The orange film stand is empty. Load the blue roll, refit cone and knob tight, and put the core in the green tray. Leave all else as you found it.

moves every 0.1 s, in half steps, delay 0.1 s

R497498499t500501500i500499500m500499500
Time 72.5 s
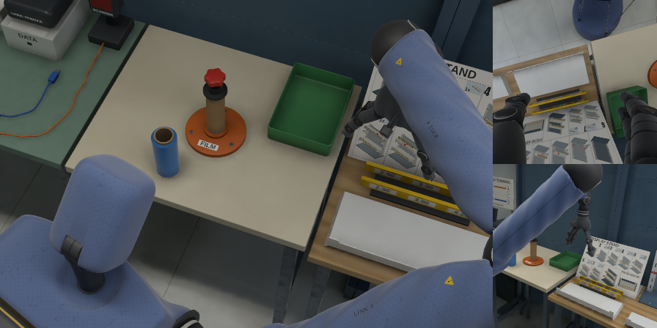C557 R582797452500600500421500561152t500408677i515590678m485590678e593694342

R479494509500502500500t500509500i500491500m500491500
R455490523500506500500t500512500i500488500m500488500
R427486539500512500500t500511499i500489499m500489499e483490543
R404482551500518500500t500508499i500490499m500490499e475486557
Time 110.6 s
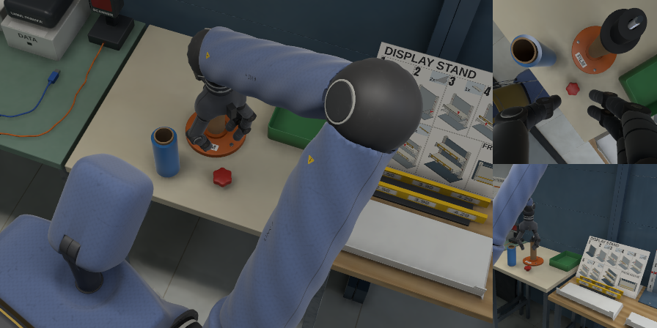C557 R496817474500600500584500555047t500464677i515534678m485534678e547676386

R484422580500512500500
R481442594499512498500
R481468599499510498500
R485512582500508500500
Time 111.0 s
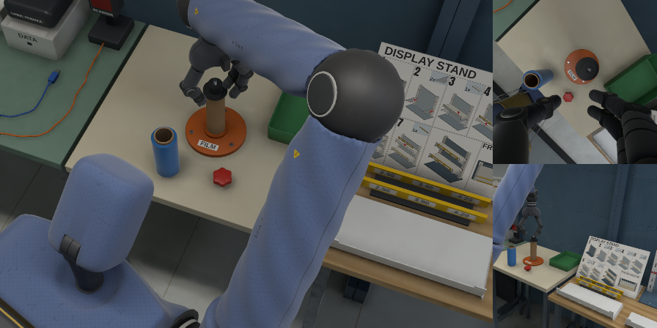C557 R493799494500600500589500546047t500464677i515534678m485534678e535676394

R489548553
R495556525502502499500
R497546507t500504500i500496500m500497501
R496532498t500512500i500488500m500489501
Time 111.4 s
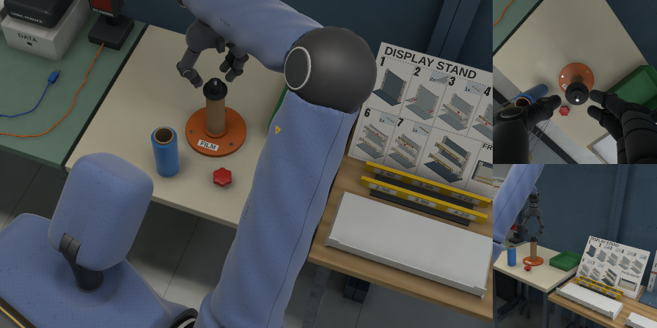C557 R492807504500600499590501543047t500464677i515534678m485534678e534681403

R498518497t500512500i500488500m500489500
Rt500512500i500488500m500487500
R498500501t500502499i500498499m500497499
Rt500503498i500497498m500496498
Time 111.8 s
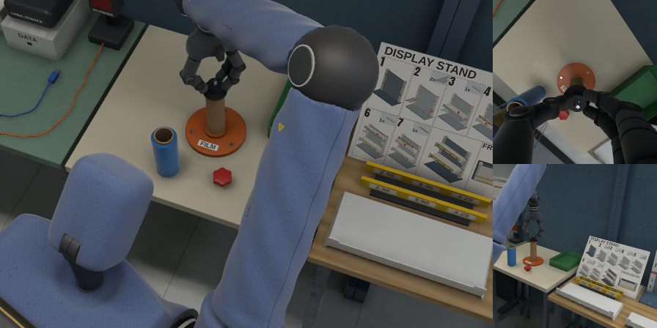C557 R492812504500600500590500543024t500477677i515523679m485524679e535683405

Rt500507496i500495497m500494497
hold
Rt500507498i500494499m500493498
R497494499t500507498m500492498
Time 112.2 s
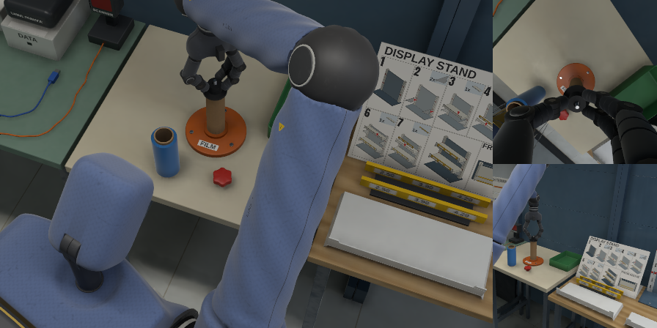C557 R492812504500600500590500543022t500478675i515522677m485523678e535683405

R497472499t500508498i500493498m500491498
R496448498t500509497i500492497
R496434498
R499430496i500493498m500491497
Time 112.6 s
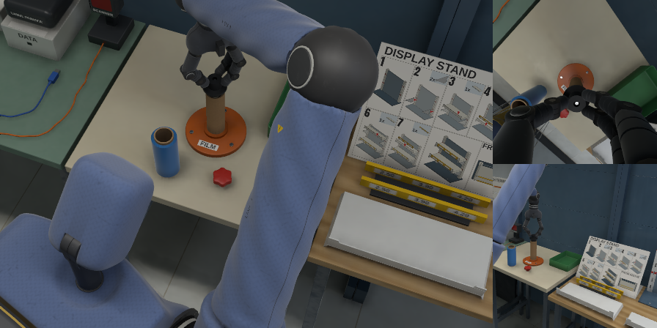C557 R492806504500600500590500543021t500478676i515521677m485523678e534681402

R517440482
R538458463
R559492444
R571526434e558496450
